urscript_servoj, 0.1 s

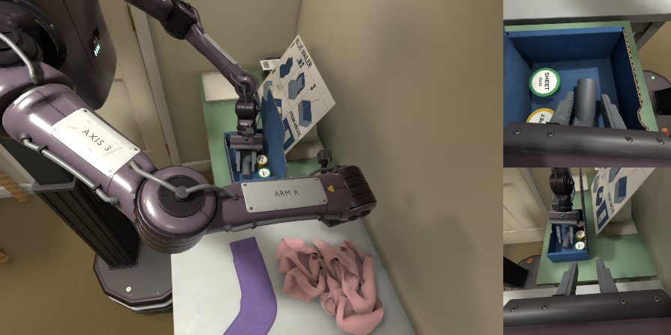R joints 67 41 -80 55 -69 39 -171, 563 -191 240, -5 76 -64, 100 6 0, 28. L joints 44 22 -80 57 -47 5 -166, 455 20 27, -7 -57 -82, -99 12 0, 41. Torso joints 893. Base. Camera 350 -600 855, 12 59 -80, 99 -14 5
servoj([1.1683, 0.7233, -1.3959, 0.9561, -1.1986, 0.6790, -2.9913]) # right
rq_move(190) # right
servoj([0.7695, 0.3915, -1.3971, 1.0031, -0.8285, 0.0954, -2.9006]) # left
rq_move(160) # left
set_torso([0.893])
set_base([0.000, 0.000, 0.0000])

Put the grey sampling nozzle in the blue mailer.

servoj([1.1675, 0.7259, -1.3935, 0.9611, -1.1982, 0.6772, -2.9894]) # right
servoj([0.7675, 0.3899, -1.3933, 1.0066, -0.8302, 0.0839, -2.8988]) # left
rq_move(153) # left
set_base([0.000, 0.000, -0.0002])
